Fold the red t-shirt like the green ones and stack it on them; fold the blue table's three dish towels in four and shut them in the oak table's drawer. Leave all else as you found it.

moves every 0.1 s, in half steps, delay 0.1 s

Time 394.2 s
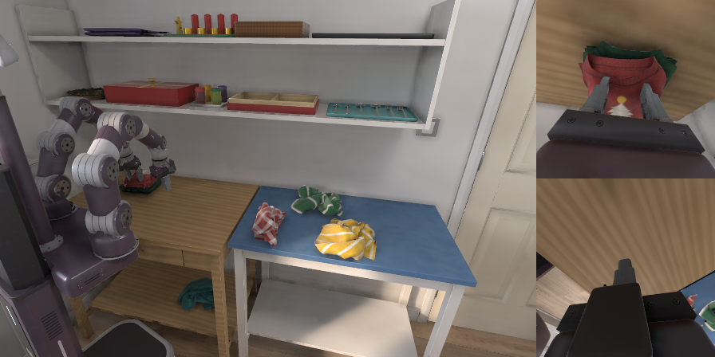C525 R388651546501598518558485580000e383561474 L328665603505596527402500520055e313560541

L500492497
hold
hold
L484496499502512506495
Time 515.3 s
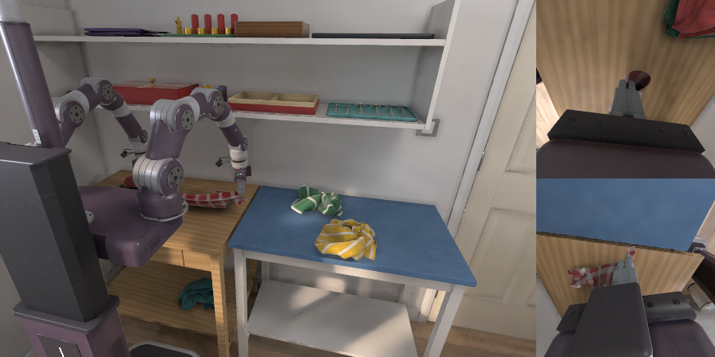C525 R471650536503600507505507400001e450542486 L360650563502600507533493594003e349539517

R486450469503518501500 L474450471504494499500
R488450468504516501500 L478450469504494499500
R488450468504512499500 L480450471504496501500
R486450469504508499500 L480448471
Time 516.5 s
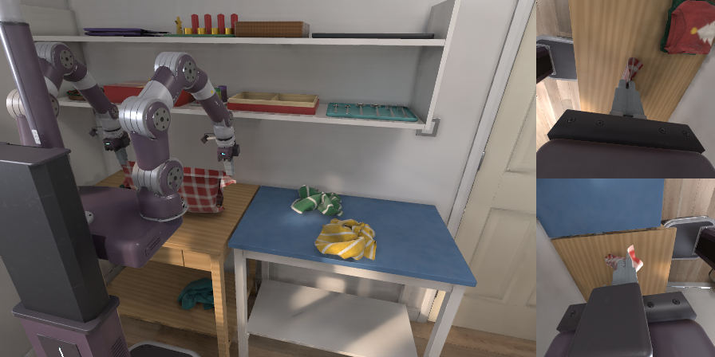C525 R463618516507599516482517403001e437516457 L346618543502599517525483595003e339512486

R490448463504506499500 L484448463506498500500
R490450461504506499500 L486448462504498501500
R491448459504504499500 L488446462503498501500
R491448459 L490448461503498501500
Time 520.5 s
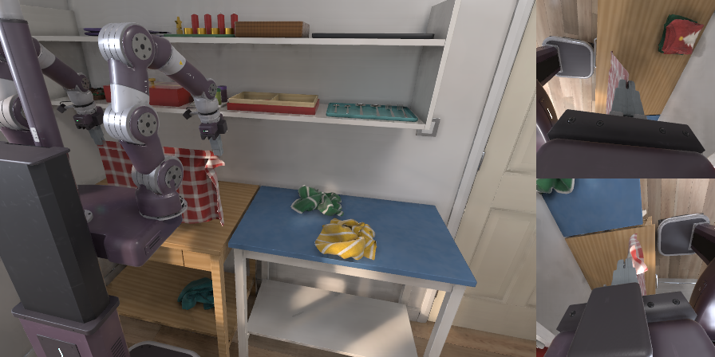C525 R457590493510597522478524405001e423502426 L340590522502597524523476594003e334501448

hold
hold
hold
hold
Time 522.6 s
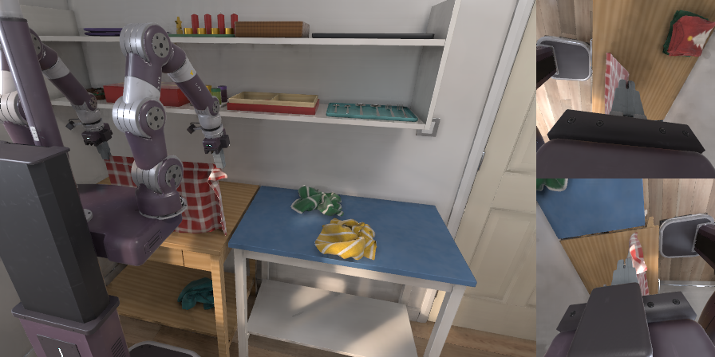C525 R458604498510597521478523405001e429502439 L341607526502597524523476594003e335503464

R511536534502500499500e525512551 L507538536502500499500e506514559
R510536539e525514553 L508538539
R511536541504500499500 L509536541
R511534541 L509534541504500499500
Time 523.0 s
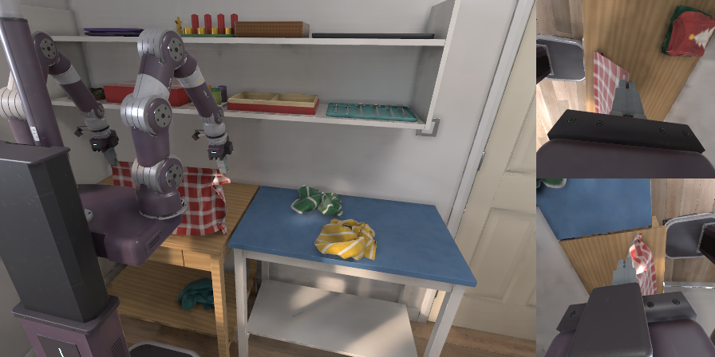C525 R459611504510597522478523405001e434505450 L342614532503597524523476594003e337506476

R510534539 L508534539
R510534537 L508534537
R512534536504500499500 L510534537
R512532536 L509534535
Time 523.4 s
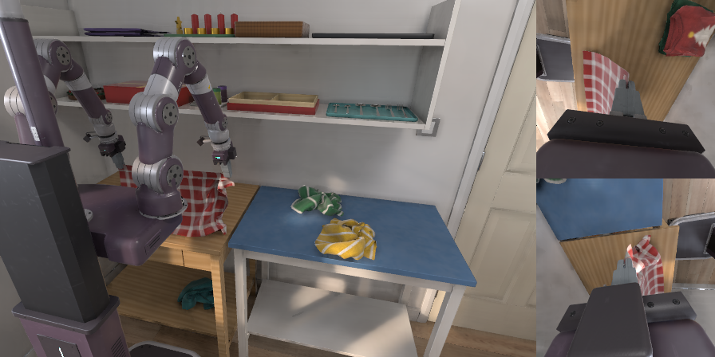C525 R462620514510597523478524406001e439509461 L345623542503597525523475594003e338511488

R509532535 L507534536504500501500
R509532535504500499500 L507534536
R510532537 L508534537504500499500
R510530537 L508534537
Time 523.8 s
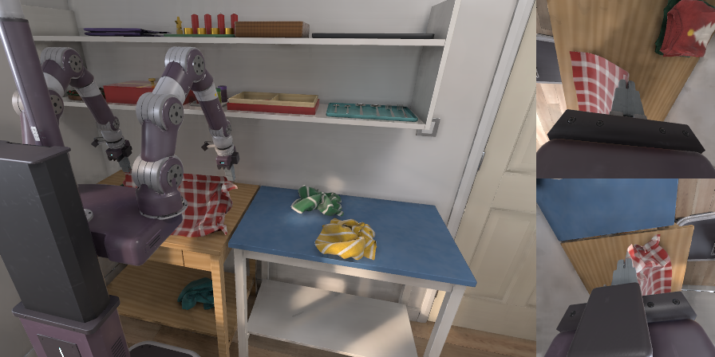C525 R463627520510597524478525406001e442515470 L346629548503597526523474594003e340517497

R510530537504500499500 L508532537
R512530536 L510532537
R512530538 L510532537504500499500
R510530539504500499500 L508532537
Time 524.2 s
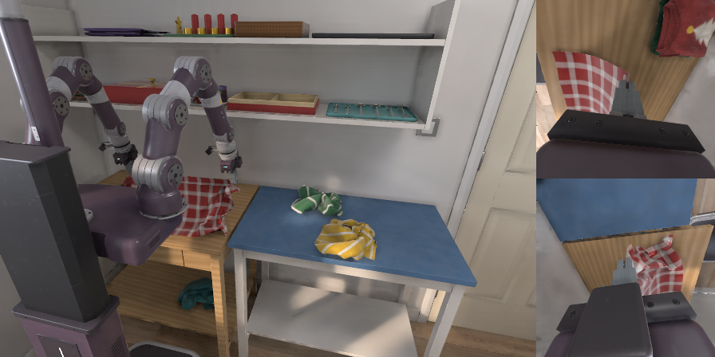C525 R465635530511596525478527406001e445521478 L349637558504596527523473594003e341524506

R510530539 L508530537
R510528537 L508530539504500501500
R510528537504500499500 L508530539
R510528539 L508530539504500499500
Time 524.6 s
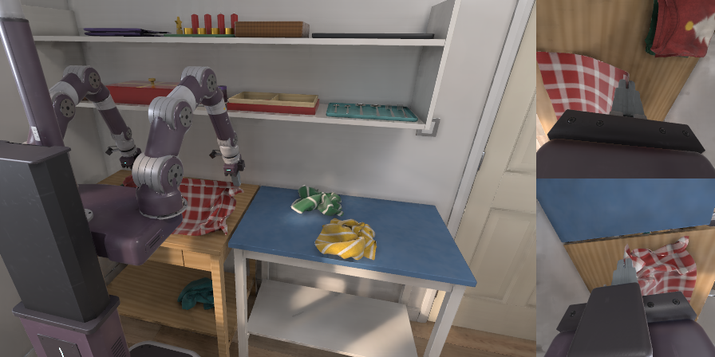C525 R467642538511596526478528407001e447529485 L351644566504596528522472593003e343531513

R511528541504498499500 L506530540504500499500
R509528541506498498500 L506530540
R508528539506500500500 L507530542504500501500
R508526539 L505530542506500500500
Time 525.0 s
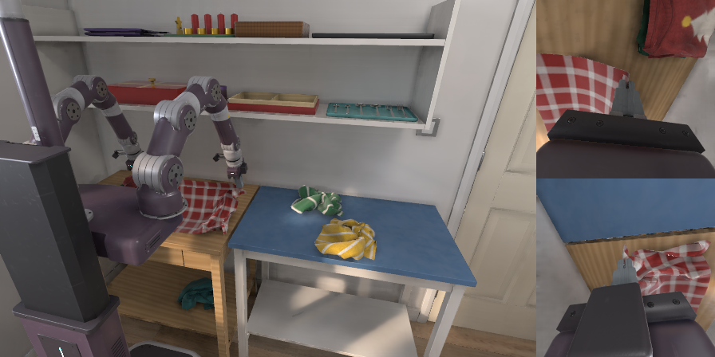C525 R469648546511595528479529407001e449536492 L352650574505595529523470593003e344539519

R509526541504500499500 L505528541
R507524542506500498500 L505526541504500499500
R508522539 L506522540504500499500
R509520541504500499500 L506520540506500500500
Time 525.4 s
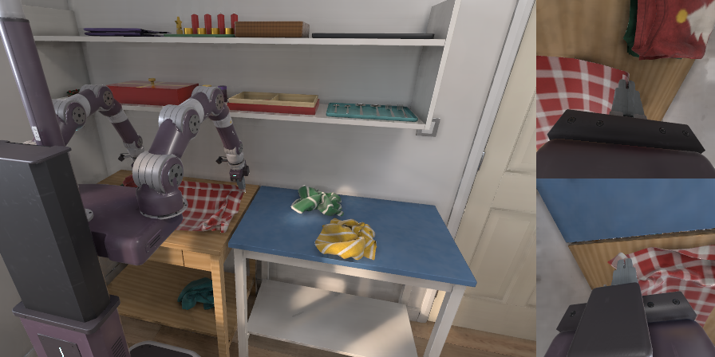C525 R471655556511595531478532408001e450545497 L354657584505595532523468592003e345548524

R509516541506500498500 L506518538506500500500
R511516541508500498500 L506516538506500500500
R511514541508500498500 L506514538508500498500
R509514541508500498500 L507512536508500498500
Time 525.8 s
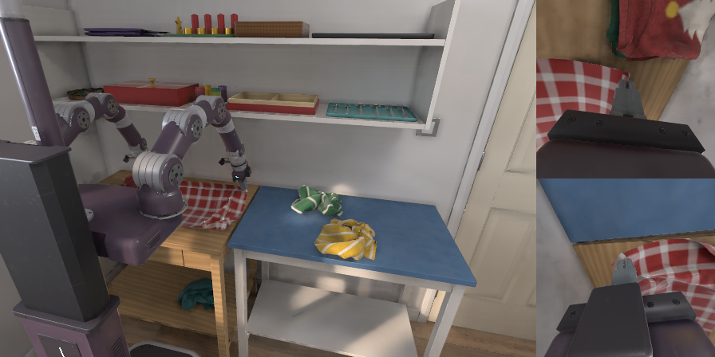C525 R472659565511594533479535409001e451553501 L356661593505594535523465591003e345555527

R509512541508500498500 L505510536508500499500
R511510541508500498500 L505510536508500499500
R511510541508500498500 L506508534506500500500
R510508539507500496500 L506506532506500500500
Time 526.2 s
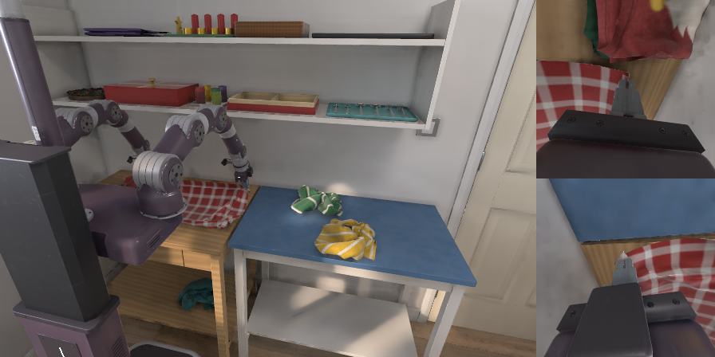C525 R474662574512592537479539410001e451560504 L357664601506592539522461589003e346562529

R506502525 L502504520
hold
R502496499502500499500
L499498496
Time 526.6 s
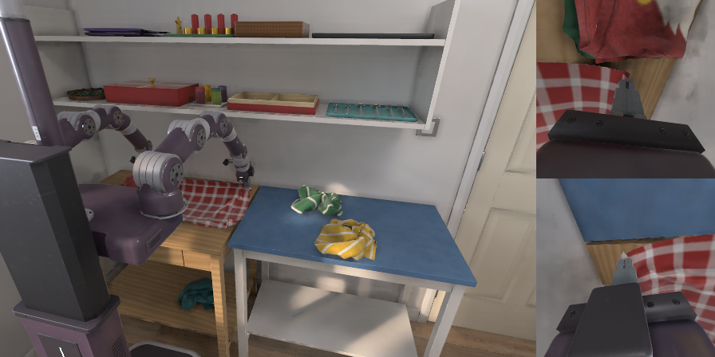C525 R475664579513591539480541411001e451566505 L358665605507591541522459588003e346566531

R501498497
hold
R503498501502500499500 L499500503502500499500
R504496513510500497500 L503498516510500499500
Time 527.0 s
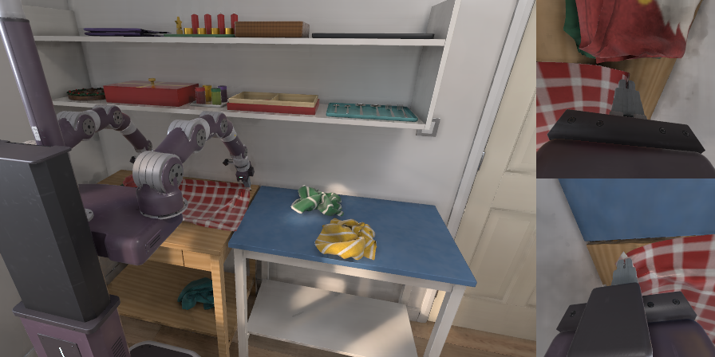C525 R475664579513591540480542411001e451566505 L358665605507591541522458588003e346566530

R508494527515500495500 L507496529516500497500
R511494534518500492500 L509496535520500496500
R513494536520500491500 L510496539520500496500
R511494534521500493500 L510498539520500498500
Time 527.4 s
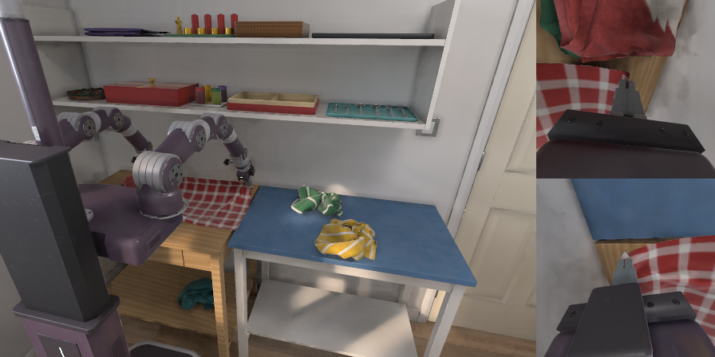C525 R477663583515588546481548415001e451568506 L359664609508587548522451585003e346568531

R511494534521500493500 L510496537522500497500
R513494534521500493500 L510494537522500495500
R512492532521500493500 L509496535520500496500
R508496518 L505498522514500498500
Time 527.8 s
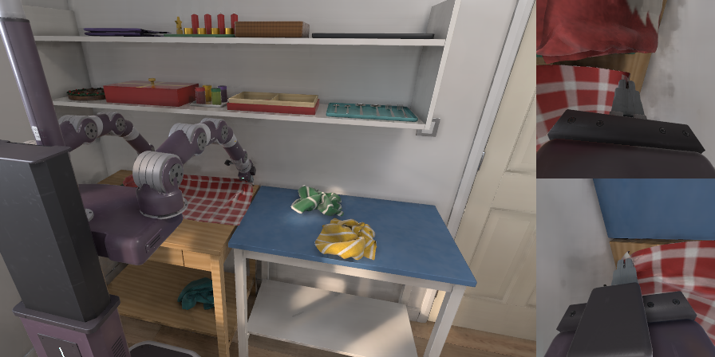C525 R479663592519578559484562423001e451573506 L362664619510578561520438576003e347573531

L500498506
hold
hold
hold
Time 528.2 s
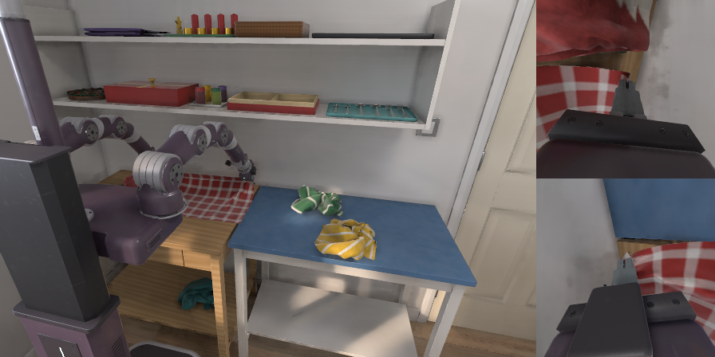C525 R480662595520575563485566427001e451575506 L363664622511574566519433572003e347576532

R501498497
hold
hold
R496492482498500501500 L493492485496500501500
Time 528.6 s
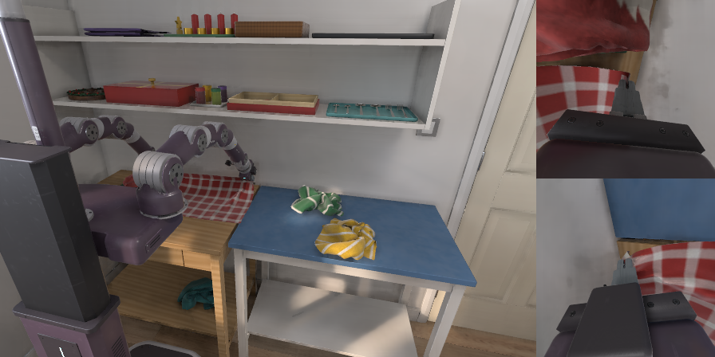C525 R480662595520575563485566427001e451575506 L363664622511574566519433572003e347576532

R492484467492500502500 L490484470492500502500
R489478459490500503500 L488478462490500501500
R490480455489500504500 L489480459488500502500
R490484457489500504500 L490484463488500502500
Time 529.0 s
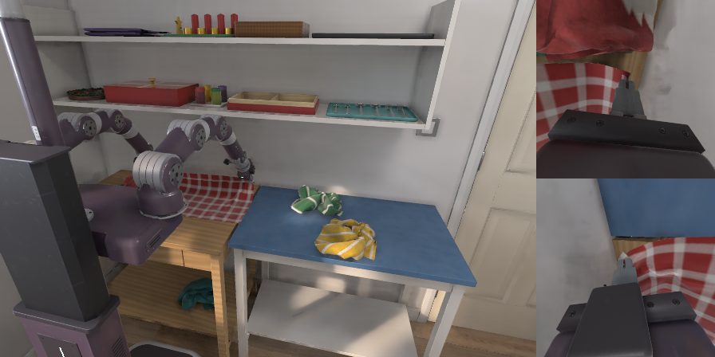C525 R478660589519578559484562423001e451568505 L361661616510578561520438576003e347569531

R489488459489500504500 L490488463488500502500
R489490459489500504500 L488492464488500502500
R489492459489500504500 L488492464489500504500
R491496459487500504500 L490494463487500504500
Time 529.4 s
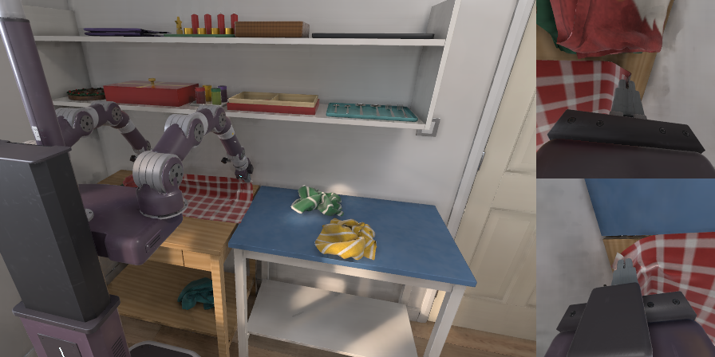C525 R475657581517583553482555419001e450560503 L359659608509583555521445581003e346562529

R491498459487500504500 L491498465486500502500
R492500461487500504500 L491502465486500502500
R492500463487500504500 L491502465486500502500
R490504461487500504500 L490502468486498502500
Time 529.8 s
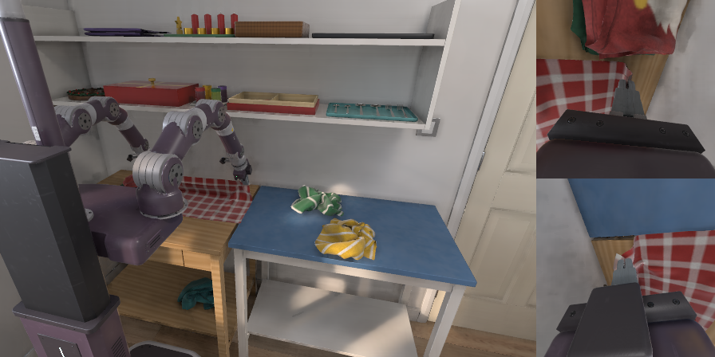C525 R474657573515588545481547414001e450555501 L358659601507588546522453586003e346558528

R490504461487500504500 L490504468488498502500
R490504461487500504500 L492504467488500502500
R492504463487500504500 L492506467486500502500
R492506463487500504500 L492506467486500502500
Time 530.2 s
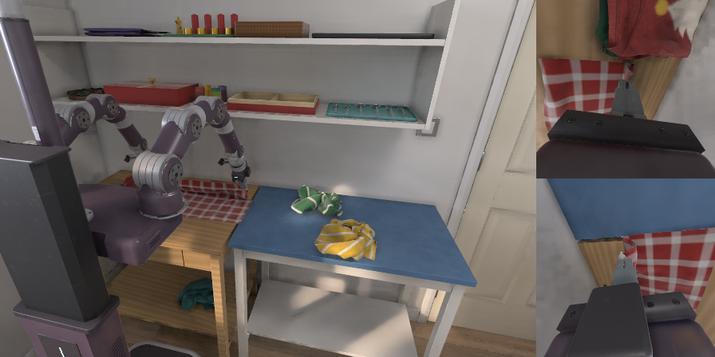C525 R472658565512592536479538410001e450552500 L356660594506592538522462590003e345555527

R490508463487502504500 L492506469487500504500
R491508465487502504500 L492508469487500504500
R491510465487500504500 L490510470486500502500
R490514463487500504500 L490512470486500502500
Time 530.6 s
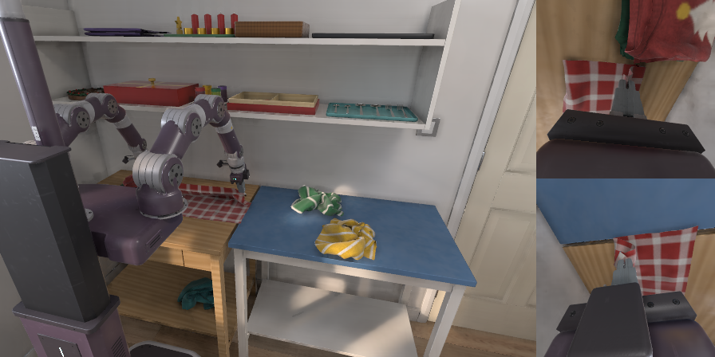C525 R470660558510595528478530407001e450551499 L355662588504595530523470593003e345555527

R490516463487500504500 L492514469486500502500
R494518466487500504500 L492516469486500502500
R494520466487500504500 L492516469486500502500
R492522467487500504500 L493518471486500502500
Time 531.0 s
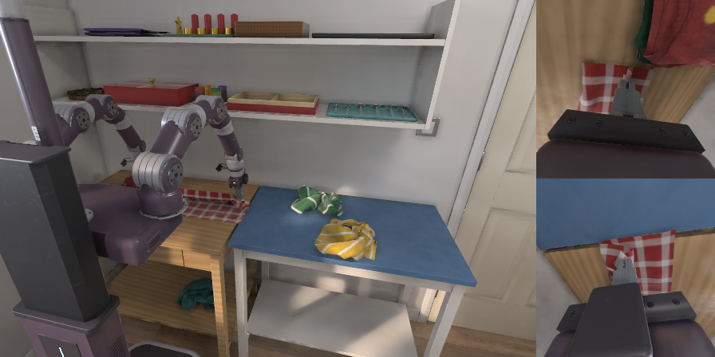C525 R468665550506598518477519404001e450551500 L353666581503598518523481596003e345556527

R492524467487500504500 L493518473486500502500
R493524471489500504500 L492520475488500502500
R493524473490500503500 L492520475490500501500
R493524473491500505500 L495522477490500501500
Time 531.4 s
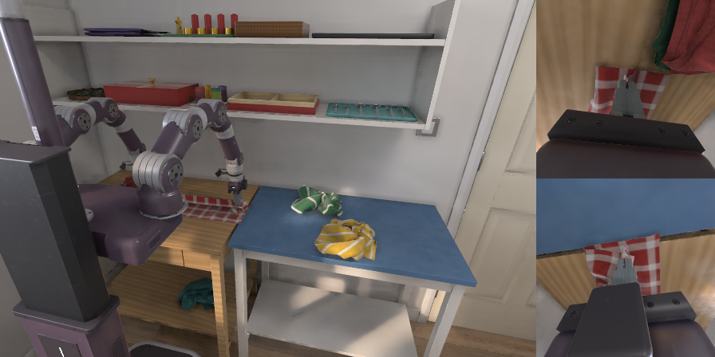C525 R466670544503600509477509403001e451554500 L351671576501600509523491597003e345559528

R493526473491500505500 L495522477490500503500
R494528475490500503500 L495524478490500503500
R495530477490500503500 L496524480492500501500
R497520484 L495516485494500500500
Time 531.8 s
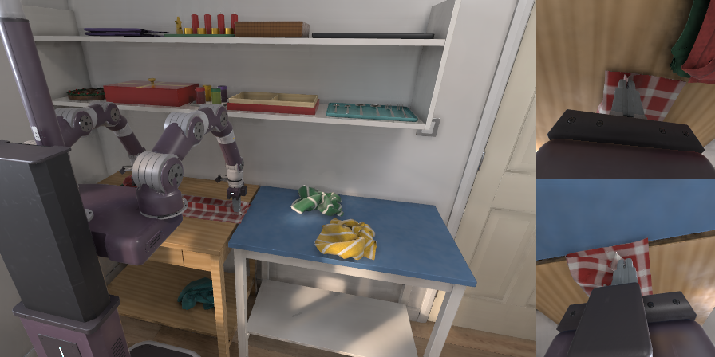C525 R465676538500600502477502403001e452559501 L351676572500600502523498597003e345563529

hold
L499500498
hold
L499498498
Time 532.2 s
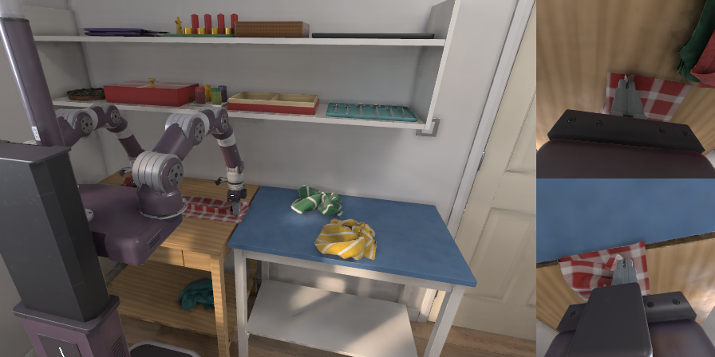C525 R465678537500600500477500403001e452561502 L350678571500600500523500597003e344565530

hold
hold
R499508498 L499508498
R499518498 L499516498
R499522498 L499520498
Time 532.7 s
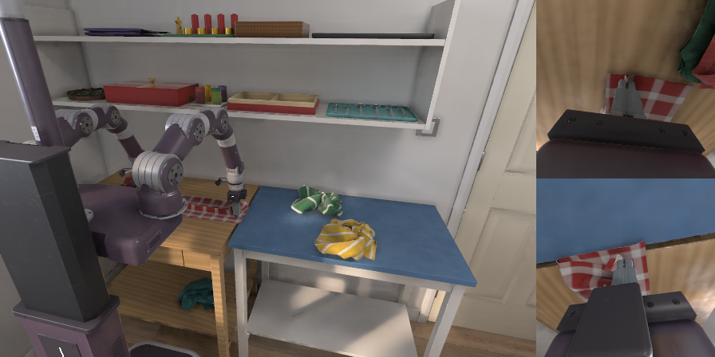C525 R465679537500600500477500403001e452561502 L350679571500600500523500597003e344565530

R499520498 L499520498
R501512497
L499502498
hold
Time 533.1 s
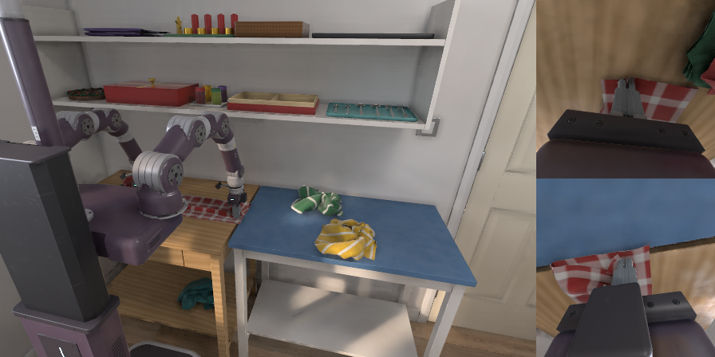C525 R465683537499600500477500403001e453565503 L350682570500600500523500597003e345569530

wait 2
R499500498
R499502498
R501502497
hold
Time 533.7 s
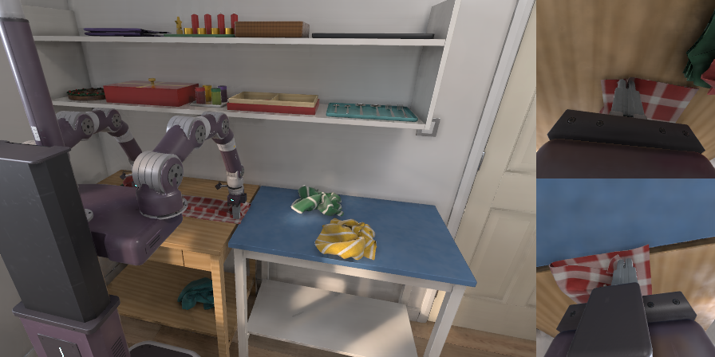C525 R465684537499600500477500403001e453566503 L350682570500600500523500597003e345569530

hold
hold
R501502497
R501504497
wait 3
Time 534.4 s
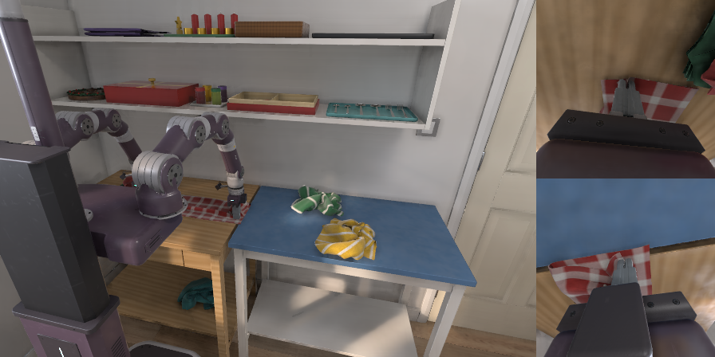C525 R465684537499600501477500403001e453566503 L350682570500600500523500597003e345569530

R501502496499500498515 L498500492501500502508
R499502492499500498514 L496500489501500502518
R498502488 L496502487
R498502488498500501507 L496502487500500500511
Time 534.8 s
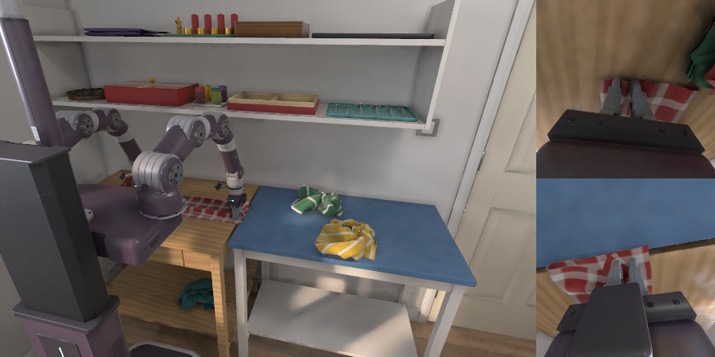C525 R465684536500600501477501403015e453566503 L350682569500600500523500597020e345568530

R496502489 L495500485
R496502489500500500508 L495502485500500500510
R496502487 L497502484
R498502488500500500508 L497500484500502500511
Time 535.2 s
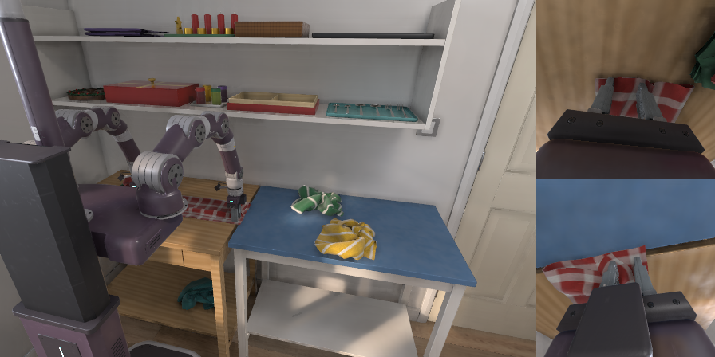C525 R464684535500600501477501403030e453565502 L349682567500600500523500597041e344567530

R496502487 L497502484
R496502489 L496502487
hold
hold
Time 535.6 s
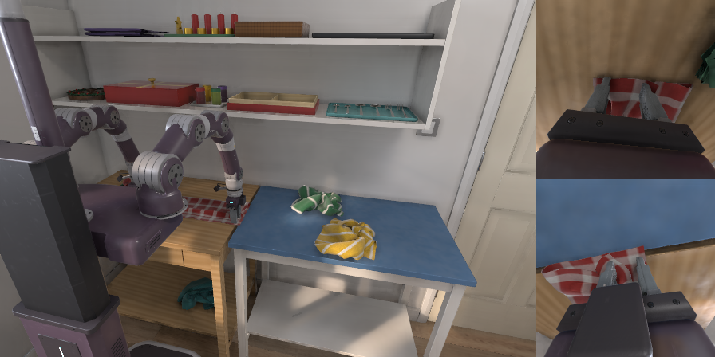C525 R464684533500600501477501403038e453564502 L349682565500600500524500597052e344565529

hold
hold
R498472494 L499472496
R498442494498500501504 L499444496
R501426496 L500428494500500500500
